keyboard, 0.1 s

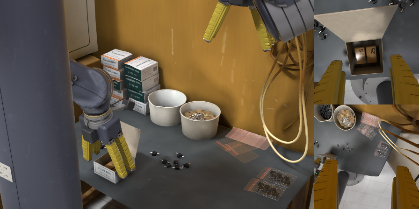R 187 466 1128, 0 100 0, 91 0 -41, 110. L -123 773 1085, 11 98 14, 78 0 -63, 94. Camera 808, 0 48 87, 100 0 0

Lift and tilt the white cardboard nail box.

L> f3 x23
